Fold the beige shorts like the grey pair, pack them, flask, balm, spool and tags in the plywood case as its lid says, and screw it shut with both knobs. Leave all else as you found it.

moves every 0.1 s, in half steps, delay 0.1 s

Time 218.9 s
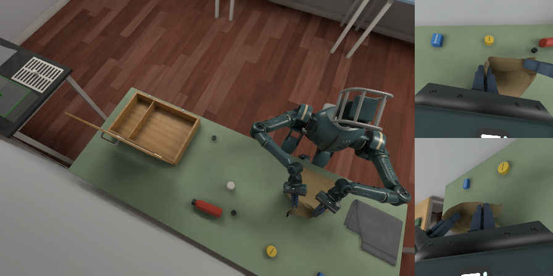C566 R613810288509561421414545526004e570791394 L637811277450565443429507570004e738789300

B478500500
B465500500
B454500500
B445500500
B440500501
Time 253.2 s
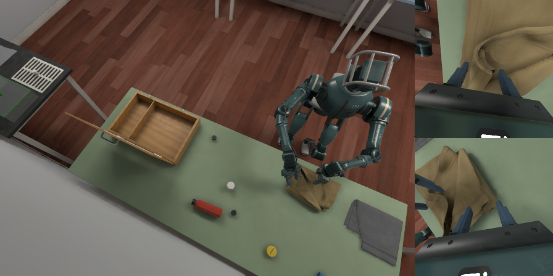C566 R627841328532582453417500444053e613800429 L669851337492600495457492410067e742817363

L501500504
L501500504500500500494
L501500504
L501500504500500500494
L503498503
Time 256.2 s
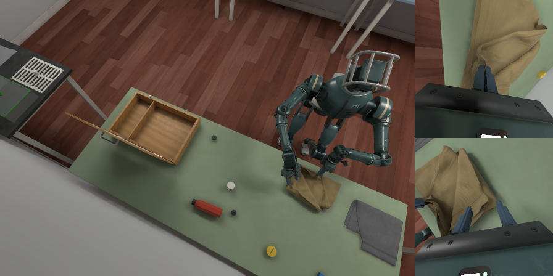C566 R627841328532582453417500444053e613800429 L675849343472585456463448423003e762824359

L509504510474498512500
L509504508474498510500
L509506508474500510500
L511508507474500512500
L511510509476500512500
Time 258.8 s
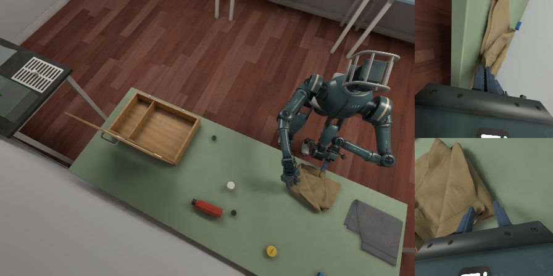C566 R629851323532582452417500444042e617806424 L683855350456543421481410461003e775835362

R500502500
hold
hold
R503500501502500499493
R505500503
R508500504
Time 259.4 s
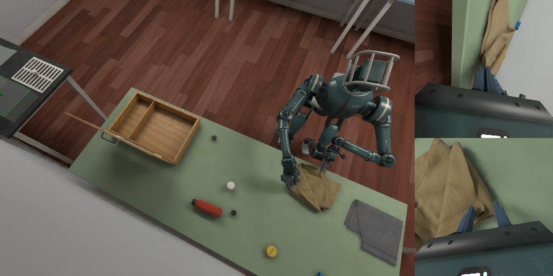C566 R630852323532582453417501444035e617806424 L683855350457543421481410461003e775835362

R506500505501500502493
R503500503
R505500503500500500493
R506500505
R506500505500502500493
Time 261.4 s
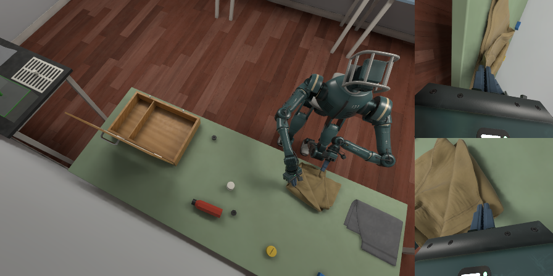C566 R633852325531582453416500445003e614805427 L683855350457543421481410461003e775835362

R509476503497500505500
R514468506498498507500
R518466509496498508500
R519466509496500508500
R520466510496500508500
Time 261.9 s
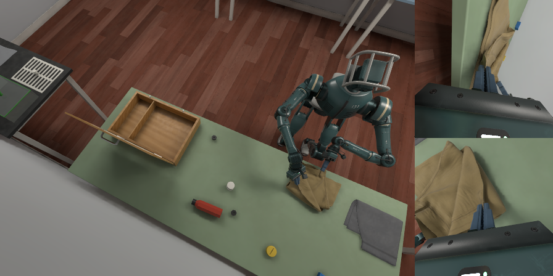C566 R636844327527583450417494444003e612800429 L683855350457543421481410461003e775835362

R524468511496500508500
R526468511497500509500e499468509
R529470512495500510500e500466506
R531472513495500510500e500468508
R532476515495500510500
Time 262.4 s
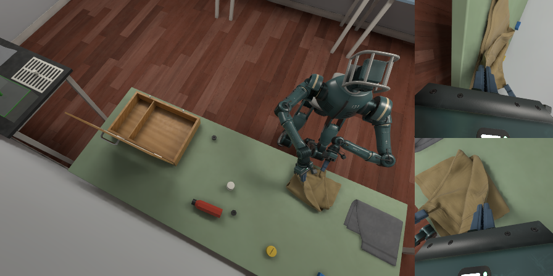C566 R644835330520582447418484445003e612791432 L683855350457543421481410461003e775835362

R532484515495500510500
R532490515495500512500
R533496519493500513500
R534498521493500513500
R529498520493500513500
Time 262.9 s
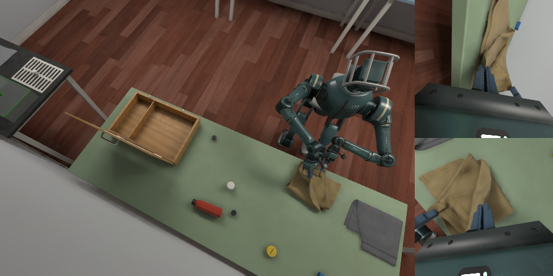C566 R653832335511581442420472446003e612785434 L683855350457543421481410461003e775835362

R529498518495498512500
R524500516497500509500
R516500512498500507500
R508500506
hold
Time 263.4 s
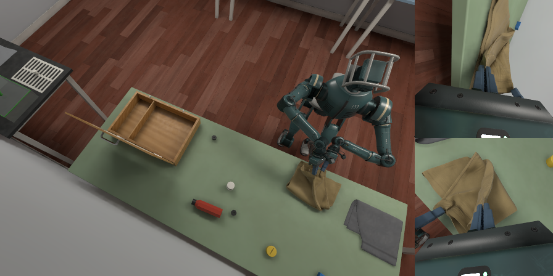C566 R659831339504579439423463447003e614782434 L683855350457543421481410461003e775835362

R500500500
hold
L500500500500498500510
R500500500498500501500 L501500502500498500506
L501500502498500501509
L501500502
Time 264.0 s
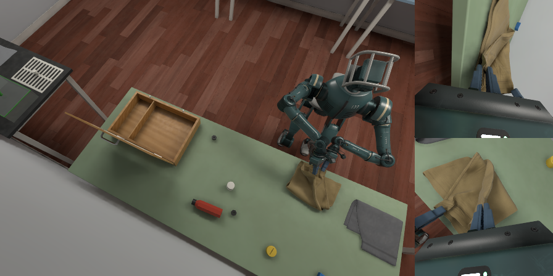C566 R659831339504579439423463447003e613782434 L683855350457543421482410461011e775835362

L503500501500500500511
hold
L503498501
hold
hold
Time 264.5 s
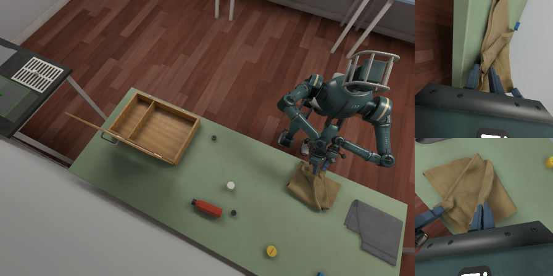C566 R659831339504579439423463447003e613782434 L684854351457543421482410461022e775835362

hold
R503500501501500502500 L504498511
R505502503 L510494524500500500504
R508504504499500504500 L517488534e499496498
R508504506497500505500 L523486539500500500504e501494497
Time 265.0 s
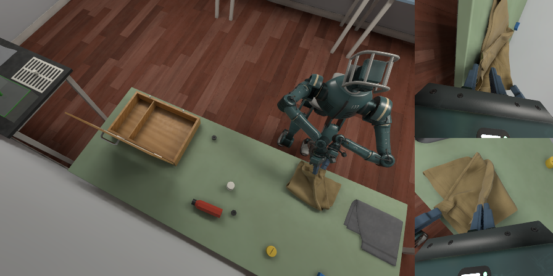C566 R660832339502579439424462448003e614781433 L686853355457543421482410461026e775835362

R511506507496500508500 L528482529501500497500
R513508508497500509500 L534480515507500496505
R517508507495500510500 L539480498513500494500
R517508507495500510500 L545478488517500493506
R515512508495502512500 L547476481518500492500
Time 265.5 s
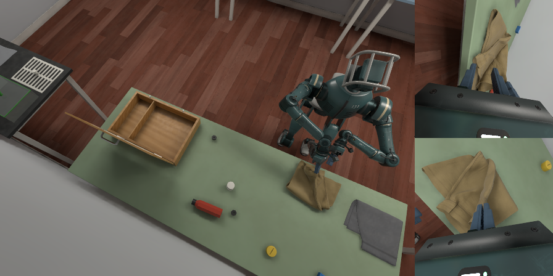C566 R664834341496576435428453449003e616779432 L696847358459551425478414454041e782831362

R518514509493500513500 L549476476520500490506
R518514511493500513500 L549476474520502490500
R518518511495500512500 L544476474520502492508
R523520512493500513500 L537478472520500490500
R523522512492500515500 L533480473522500489510
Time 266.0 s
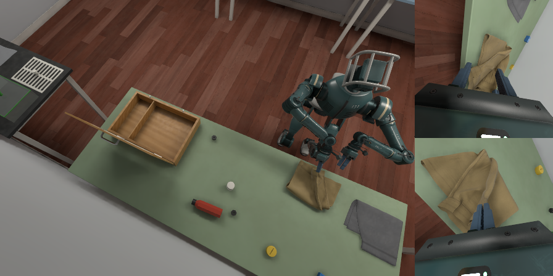C566 R669838344487571431434442453003e620778429 L708841351464568436470427439055e797822363

R523528514492500515500e529498478 L530482474524500488500
R526532515493500517500e534500475 L525484473524500488509
R526534515493500517500e535506472 L521484473524500488500
R526536515492500515500 L518486476522500489504
R518528511495500510500 L513490481517500493500
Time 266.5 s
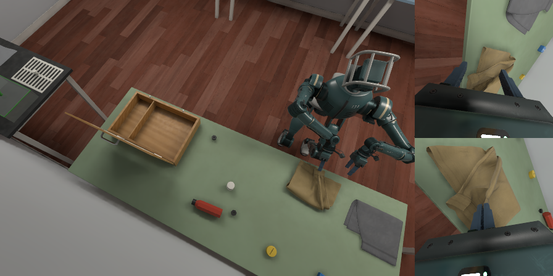C566 R676847348477563426444429457003e629780422 L715836344472584453463446425077e800816363

R513520508496500508500 L507494487511500496500
R508510504 L502496493
R503504501
hold
hold
hold
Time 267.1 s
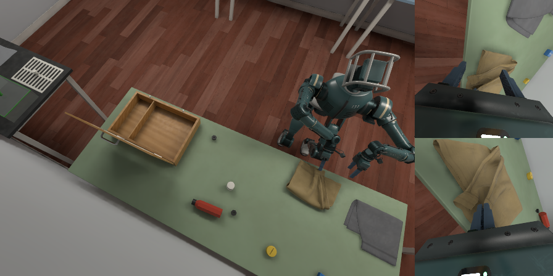C566 R678850349475561425446427459003e631781420 L716835342474587457462450422077e800815363

R503500501501500502500
R507502502499500504500
R511504501497500505500
R513506502497500505500
R518506503498500507500
R518506505496500508500
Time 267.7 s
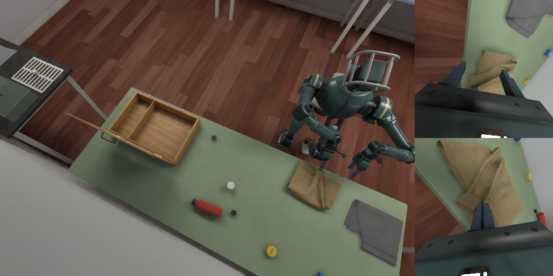C566 R680851350472559424449424460003e636782417 L716835342474586457462450422077e800815363

R518506505496500508500
R514506504498500507500
R511506503497500505500
R509504501
hold
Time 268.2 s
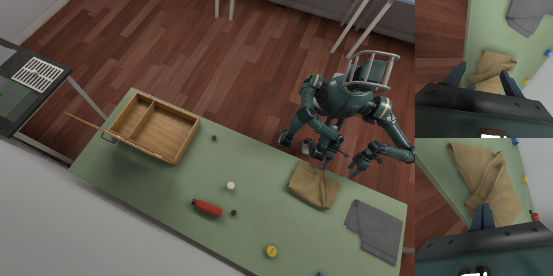C566 R684852351469555422454420462003e641783415 L716835342474586457462450422077e800815363

hold
hold
R501498502500500500510
R503498501500500500512
hold
R501500502500500500508
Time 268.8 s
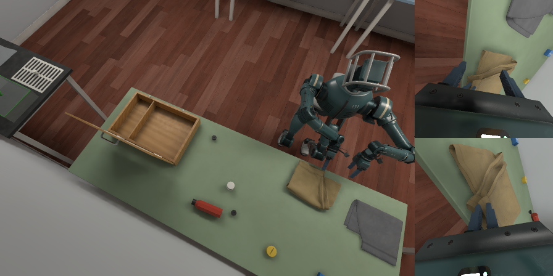C566 R685852351469555422454420462015e641783415 L716835342474586457462450422077e800815363

R501500502
R502498499
R502498499
hold
hold
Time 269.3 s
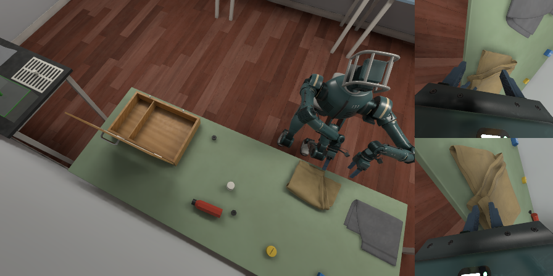C566 R685852351469555422454420462022e641783415 L716835342474586457462450422077e800815363

R505496509
R510492518498500501503
R513486527
R514482531500500500508e508478506
R508478527501500497500e500478508 Le500492500
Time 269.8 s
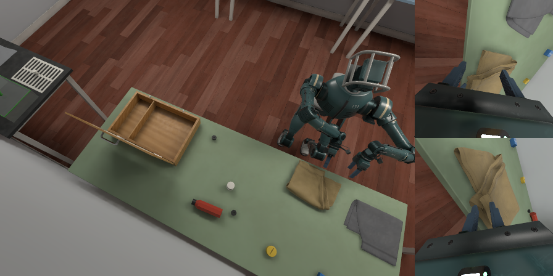C566 R688849356469554422454420462031e642780415 L716835342474587457462450422077e800816363

R503474518504500492508
R493474511508502485500
R483472507509500481507
R475472508509500481500
R471474507509500482504
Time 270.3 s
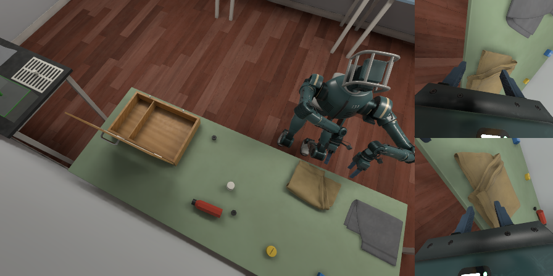C566 R685842360477563426443429458046e632776421 L716835342474587457462450422077e800815363

R472478505508500485500
R478484503505500490500
R488492502503500495500
R497498499
hold
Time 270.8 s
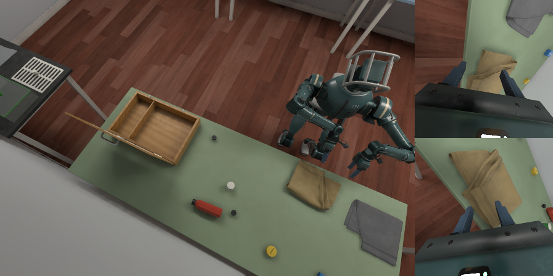C566 R680838360482568429438436455050e624776427 L716835342474586457462450422077e800815363

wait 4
R497502499
hold
hold
hold
R496500501504498499500 L496502501503500497500
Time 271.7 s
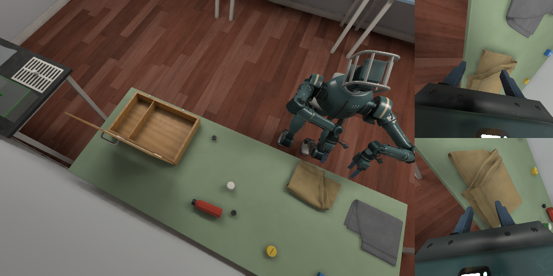C566 R680838360482568429438436455050e624776427 L716835342474586457462450422077e800815363

R491500505510498497504 L490504501509502495500
R485502507517496493500 L480504504513502494500
R482504508520494492503 L477506507515504493500
R476506510524492490500 L473508508518504492500
R474506510526492490504 L471508509520504492500
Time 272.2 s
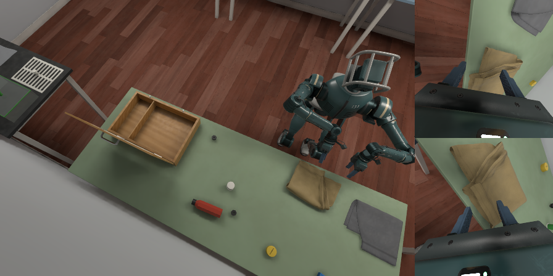C566 R677839362488577438437446445056e618777432 L711837343477592467458460418077e792814360

R474504510526494490500 L469506508521504493500
R476502512527494492503 L471506507519504494500
R474502512529492491500 L471506509518506492500e462486491
R474504512528492489503e483510514 L469506510520506492500e462476493
R474504510526494490500 L469504510520504492500e460480494
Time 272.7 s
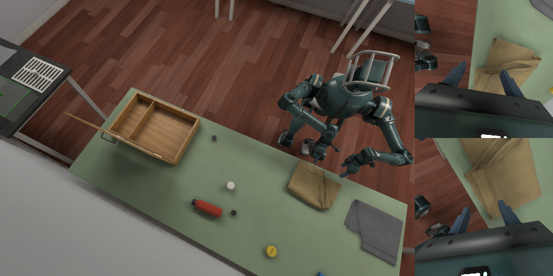C566 R669840365500591459437469429066e612780436 L703839345484598486452480414077e781811358

R474502512526494490503 L471504509518504492500e461486495
R474502512526492490500 L471506509518504492500e457490497
R474500512526492490504 L471504507520506492500e460484498
R474502512526492490500 L471506509520506492500e460478498
R474500512526492490500e499510498 L471506509519504494500e461476502
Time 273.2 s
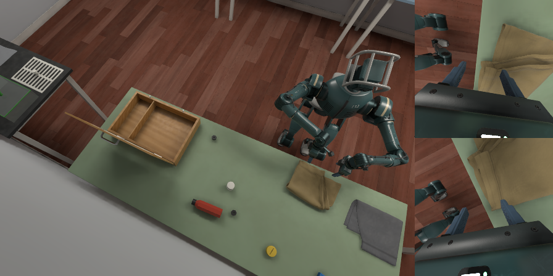C566 R662840368512598484440494420073e610784437 L695840347492599506448501415077e769807357

R474500512526494490500e502514493 L473504508519504494500e459486502
R478498511523494493504e501516491 L476502505517504493500e459496504
R483500507517496495500 L481502506513502494500e468494504
R489500505511498496500 L487502504510502497500e478490503
R495500504506498498500 L492502502
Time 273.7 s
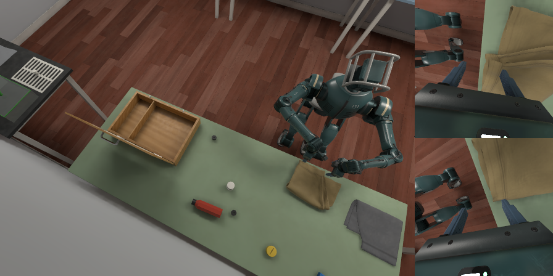C566 R657840371521598505445515418077e610787435 L689841349498598521446517418077e760804358

hold
R500500500
hold
B501500500
B508500500
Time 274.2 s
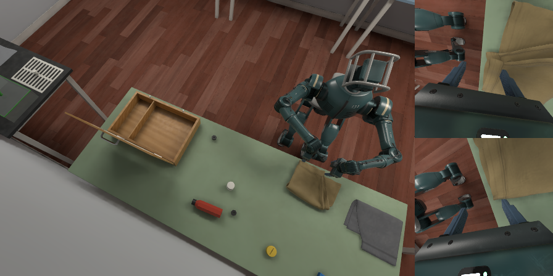C566 R656840371521598506446517418077e610787435 L688841349498597522446518418077e759804358

B520501500
B533501500
R499502496502500499500 B545501500
B554501500
B559502500
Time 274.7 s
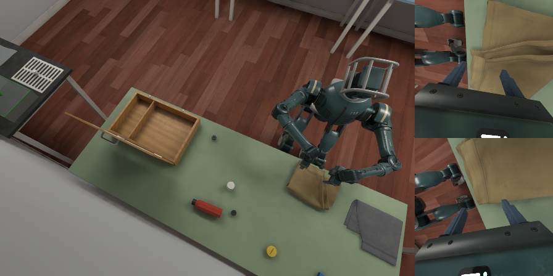C566 R648840353521598507446517418077e602787417 L680841332498597522446518418077e751804340

R500502500 B561502500
B559502500
B554502500
B546501500
B535501500
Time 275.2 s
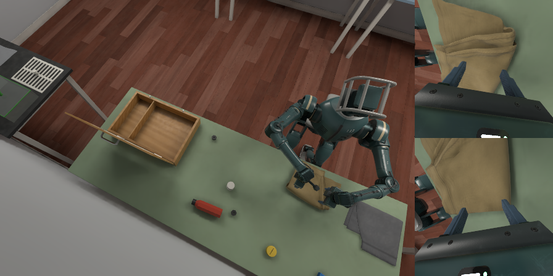C566 R636841325521597507446518418077e590787389 L668841303498597523446518418077e739804312

L501498502 B522501500
hold
hold
hold
hold
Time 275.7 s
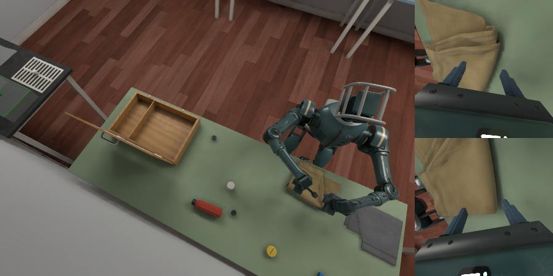C566 R634840320521598507446517418077e588787384 L666841298498597522445518418077e737804307

hold
hold
R500506500 L500506500
R500514500 L500514500
R501524502 L498522501
R501530502 L498528501
